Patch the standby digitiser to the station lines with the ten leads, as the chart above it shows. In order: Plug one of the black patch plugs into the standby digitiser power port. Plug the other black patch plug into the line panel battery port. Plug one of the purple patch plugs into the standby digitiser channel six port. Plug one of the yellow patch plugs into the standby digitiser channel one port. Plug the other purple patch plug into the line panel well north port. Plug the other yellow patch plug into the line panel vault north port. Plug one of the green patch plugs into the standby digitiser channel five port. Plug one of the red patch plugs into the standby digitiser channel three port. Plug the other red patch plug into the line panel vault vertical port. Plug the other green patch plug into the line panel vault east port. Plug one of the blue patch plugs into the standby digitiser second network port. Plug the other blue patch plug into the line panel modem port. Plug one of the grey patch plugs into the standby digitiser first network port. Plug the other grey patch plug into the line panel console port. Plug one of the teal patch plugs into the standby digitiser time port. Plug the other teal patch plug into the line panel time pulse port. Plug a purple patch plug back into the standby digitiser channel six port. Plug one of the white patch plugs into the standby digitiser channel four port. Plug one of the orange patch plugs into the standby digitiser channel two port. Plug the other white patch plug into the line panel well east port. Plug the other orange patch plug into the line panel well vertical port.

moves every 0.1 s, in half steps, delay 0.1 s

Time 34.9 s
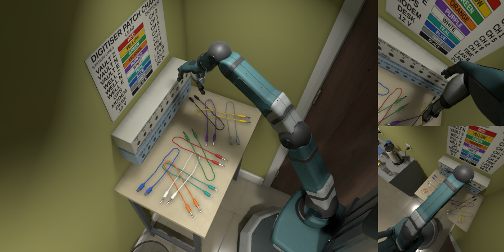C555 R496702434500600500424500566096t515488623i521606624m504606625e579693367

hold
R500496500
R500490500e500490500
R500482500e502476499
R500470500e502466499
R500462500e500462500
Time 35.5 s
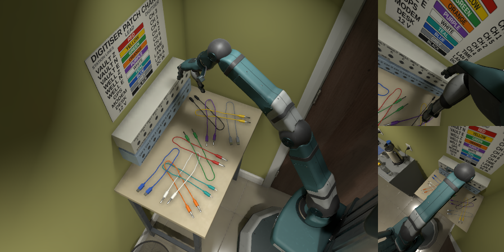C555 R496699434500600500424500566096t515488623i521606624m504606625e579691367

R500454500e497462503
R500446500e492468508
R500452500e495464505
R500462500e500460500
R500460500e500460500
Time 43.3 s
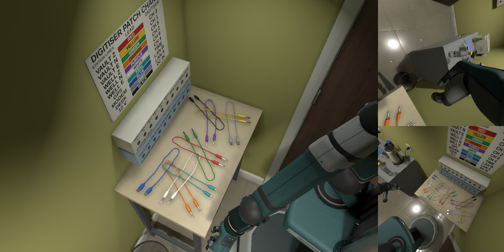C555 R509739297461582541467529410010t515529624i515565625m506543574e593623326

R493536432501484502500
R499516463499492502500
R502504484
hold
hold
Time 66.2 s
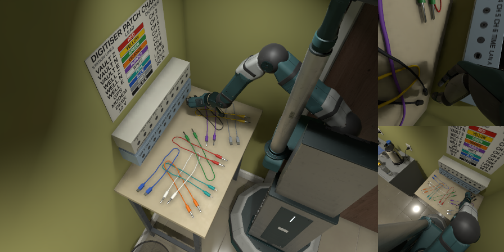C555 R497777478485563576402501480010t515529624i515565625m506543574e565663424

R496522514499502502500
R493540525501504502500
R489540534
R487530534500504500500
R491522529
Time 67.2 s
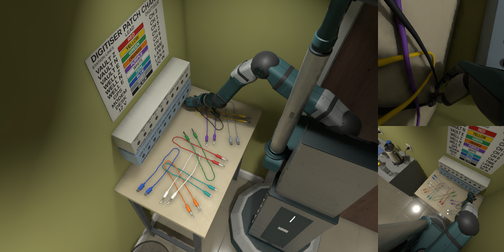C555 R494788488487562577401500484010t515529624i515565625m506543574e562675429

hold
Rt500504500i500495500
Rt500506500i501493500
Rt500506500i501493500
R500500500t501502499i501496499
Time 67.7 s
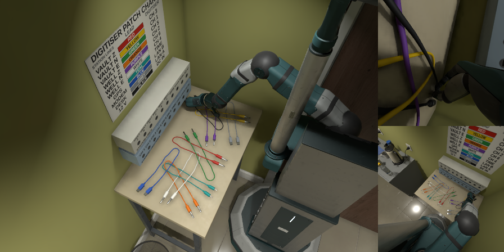C555 R493788488487562577401500484003t515534625i515560626m506543574e562675429

Rt501507497i501492496m500500498
Rt502511496i502488495m500500497
Rt501507497i501493497
Rt501507498m500500497
Rm500500497
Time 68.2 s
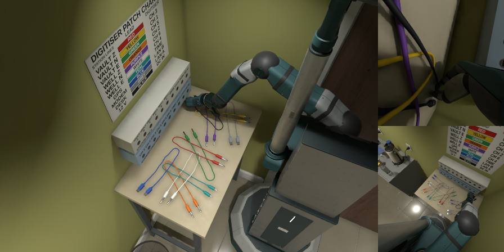C555 R493788488487562577401500484002t515534624i516559625m506544572e562675429

R501498498t500508498i501492498m500500497
R504494491t501513496i502487496m500500497
R509490480500498500500t501514496i502486495m500500497
R516482463500496500500m500500497
R525476444500494500500m500500497
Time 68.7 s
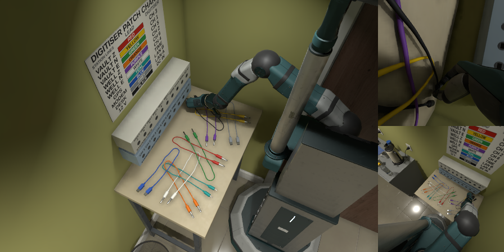C555 R495787485486562577401500483001t515535624i516558625m507544567e562673428

R532468434500494500500t502515495i503485494m500500497
R535460430498494499500t502519494i503482493
R536452433499494498500t502522492i504479491m500501498
R536444433499492496500t503524490i505476489
R533436436497492495500t503527488i505473487
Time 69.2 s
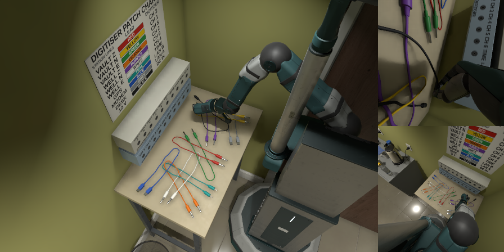C555 R504776466482563576403501477001t515535624i516558625m507544564e566659420

R531430438497492495500t504529486i506471485
R528426441497492495500t503529487
R523424442495492495500
R519420443495492495500
R516418446497492495500
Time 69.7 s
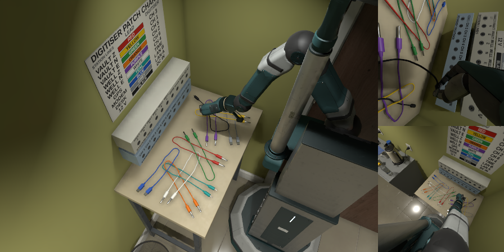C555 R512754448479566572405504468001t515536624i516558625m507545563e583635404

R511414449497490495500
R507412450497490495500
R502412451497490495500
R500412452497490495500
R497412456497490495500
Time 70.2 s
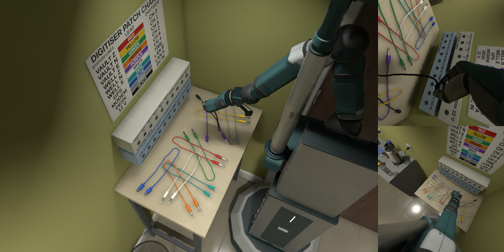C555 R513733435476568569408507460001t515536624i516558625m507545563e600624393

R496414458497490495500
R496432466499492496500
R497454479499496498500
R497476489t503526489i505473487
Rt503518493i504480492m500500499
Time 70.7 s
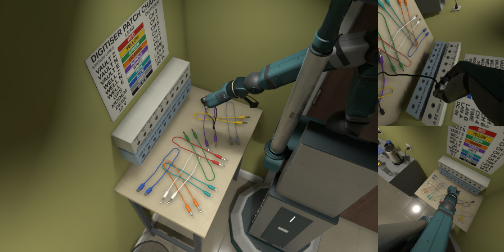C555 R513715427473570567412510454001t515536624i516558625m507545563e617620384

R498500499500500500500t502512496i502486495
hold
hold
hold
hold
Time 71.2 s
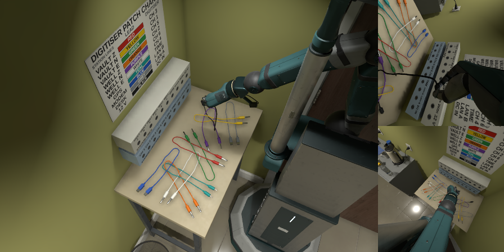C555 R513715427473570566412510454002t515535624i516558626m507545562e618620384

hold
hold
hold
hold
R503484497499500498500
R505468495498500493500
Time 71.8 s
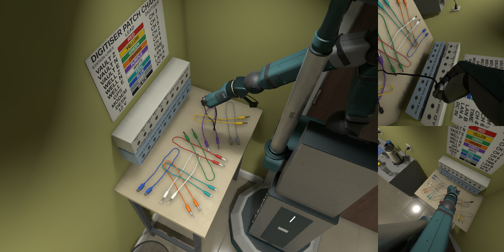C555 R513715427473570566412510454002t515535624i516558626m507545562e618620384

R510450492496498491500
R513434491497498489500
R514426493495498486500
R514424493495500486500t502517494i503483493
R512426493495500486500t503520493i504480492
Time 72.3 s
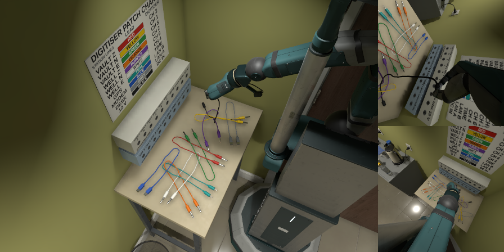C555 R516700424479574564413516453002t515535624i516558626m507545562e627619381

R512430493495500486500t503522491i504477490
R510446494497500489500t503525489i504475488
R507462496498500493500t504527488i502471486
R502480499t504520492i501477490
Rt503513496i501485494
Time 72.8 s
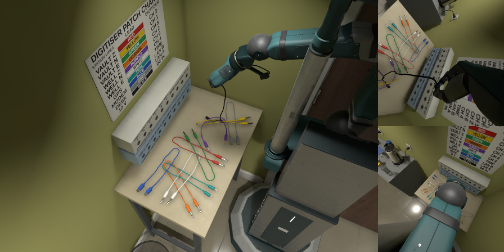C555 R519684422486578561416523452000t515536624i517558626m507545562e631620380

Rt503512496i501486494
hold
Ri502486495
hold
hold
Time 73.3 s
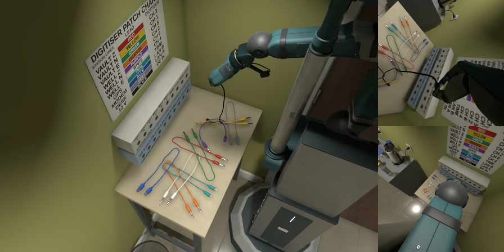C555 R519683422487578561416524452001t516535624i516558625m507545562e631620380

hold
hold
hold
hold
hold
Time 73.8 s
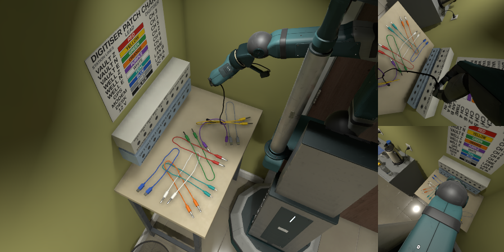C555 R519683422487578561416524452001t517535624i516559625m507545562e631620380

hold
hold
hold
hold
hold
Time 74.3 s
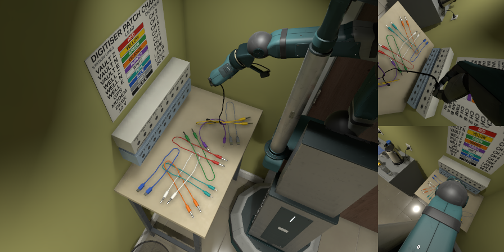C555 R519683422487578561416524452001t517535624i516559625m507545562e631620380

Rt500512496i503485495
hold
hold
hold
hold
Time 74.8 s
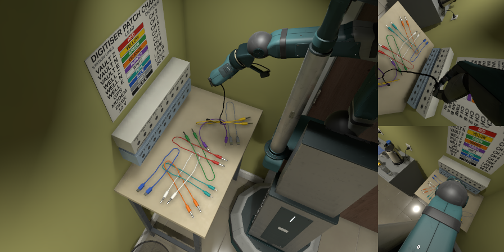C555 R519683422487578561416524452001t516535624i517559626m507545562e631620380

hold
hold
hold
hold
hold
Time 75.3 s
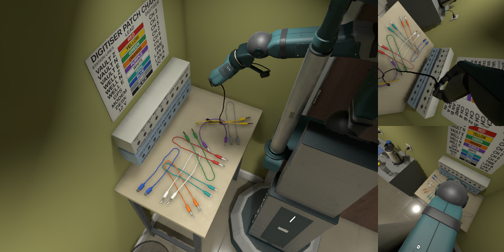C555 R519683422487578561416524452001t516535624i517559626m507545562e631620380

hold
hold
hold
hold
hold
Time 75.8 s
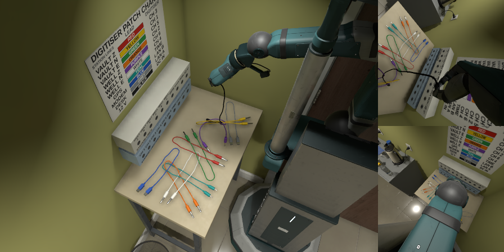C555 R519683422487578561416524452001t516535624i517559626m507545562e631620380

hold
hold
hold
hold
hold
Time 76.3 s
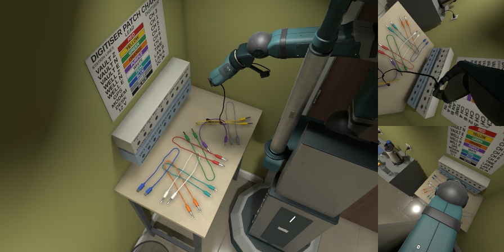C555 R519683422487578561416524452001t516535624i517559626m507545562e631620380

hold
hold
hold
hold
hold
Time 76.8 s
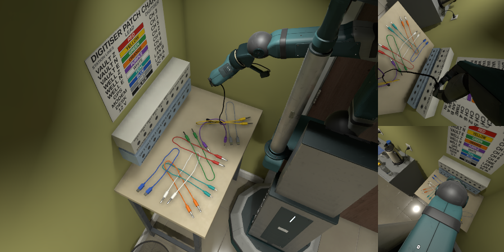C555 R519683422487578561416524452001t516535624i517559626m507545562e631620380

hold
hold
hold
hold
hold
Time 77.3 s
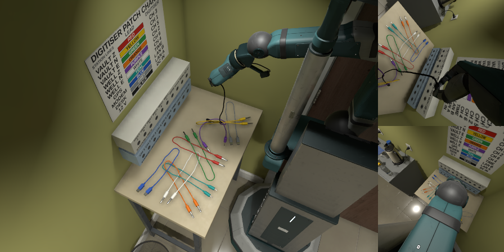C555 R519683422487578561416524452001t516535624i517559626m507545562e631620380

hold
hold
hold
hold
hold
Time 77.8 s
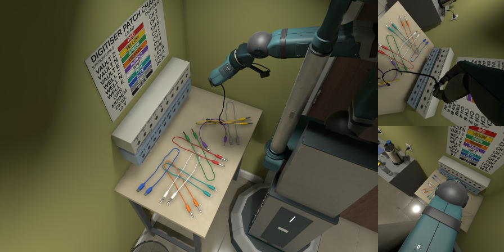C555 R519683422487578561416524452001t516535624i517559626m507545562e631620380

hold
hold
hold
hold
hold
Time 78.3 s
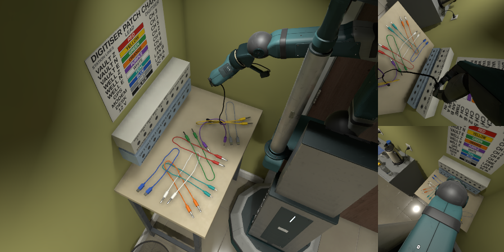C555 R519683422487578561416524452001t516535624i517559626m507545562e631620380

hold
hold
hold
hold
hold
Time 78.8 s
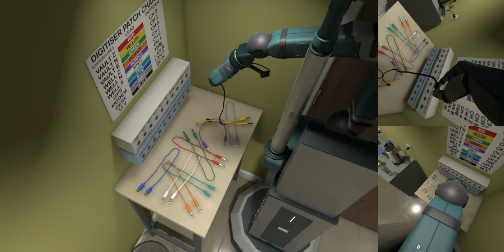C555 R519683422487578561416524452001t516535624i517559626m507545562e631620380

hold
hold
hold
hold
hold
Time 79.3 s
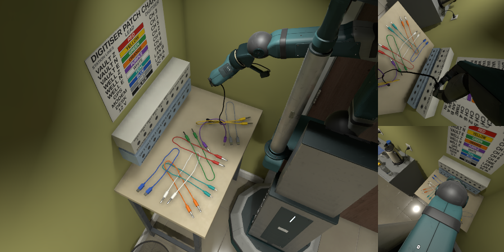C555 R519683422487578561416524452001t516535624i517559626m507545562e631620380

hold
hold
hold
hold
hold
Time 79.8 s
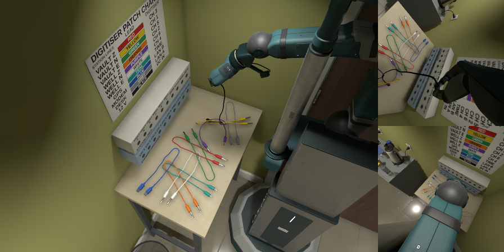C555 R519683422487578561416524452001t516535624i517559626m507545562e631620380

hold
hold
hold
hold
Rt502512496i501484494
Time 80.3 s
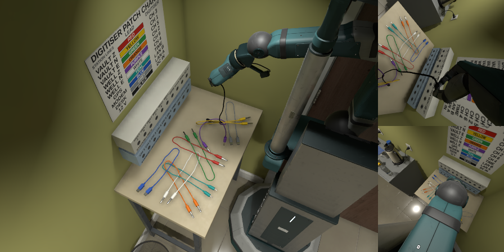C555 R519683422487578561416524452001t516535624i517559626m507545562e631620380

hold
R500496500
R502486501
R502472501
R502454501
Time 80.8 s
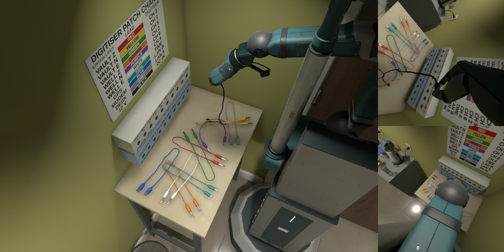C555 R519682423487578561416524452002t517535624i516558626m507545562e632620380

R501444502
R501442502
R501448502
R501460502
R501474502
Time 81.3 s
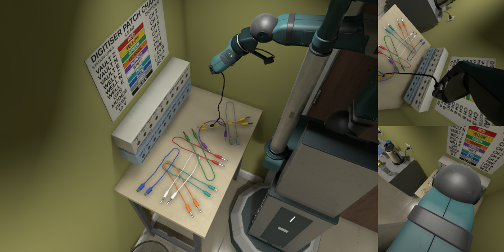C555 R519668423487578561416524452002t517535624i516558626m507545562e633620379

R499488502
hold
Rt500512496
hold
hold
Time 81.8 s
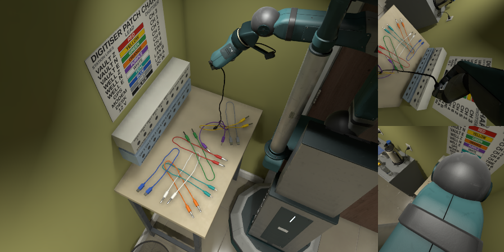C555 R519665423487578562416524452002t517535624i516558626m507545562e632620379

hold
hold
hold
hold
hold
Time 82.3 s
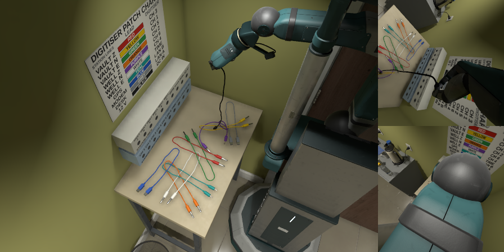C555 R519665423487578562416524452002t516535624i516558626m507545562e632620379

hold
hold
Rt499512496i503485494
hold
hold
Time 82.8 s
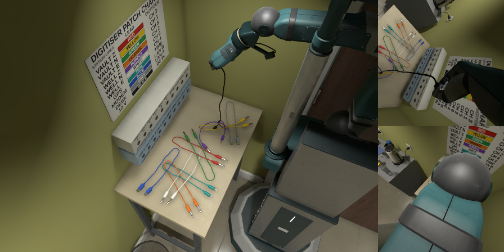C555 R519665423487578562416524452002t516535624i516558625m507545562e632620379

hold
hold
hold
hold
hold
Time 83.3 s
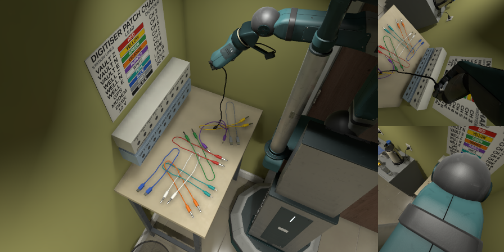C555 R519665423487578562416524452002t515534624i517557625m507545562e632620379

hold
hold
hold
Rt502514496
hold
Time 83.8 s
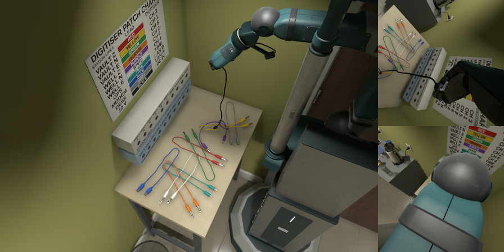C555 R519665423487578562416524452002t515534624i517557625m507545562e632620379

hold
hold
hold
hold
hold
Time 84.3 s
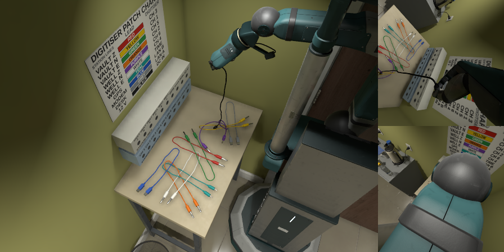C555 R519665423487578562416524452002t515534624i517557625m507545562e632620379

hold
hold
hold
hold
hold
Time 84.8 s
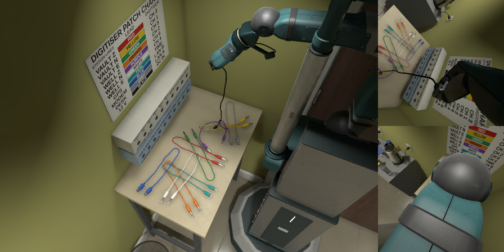C555 R519665423487578562416524452002t515534624i517557625m507545562e632620379

hold
hold
hold
hold
hold
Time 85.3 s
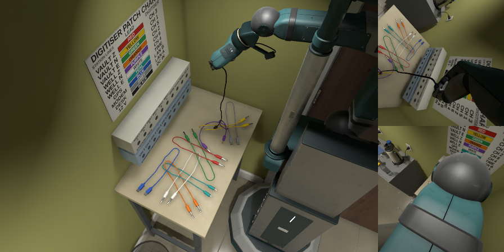C555 R519665423487578562416524452002t515534624i517557625m507545562e632620379

hold
hold
hold
hold
hold
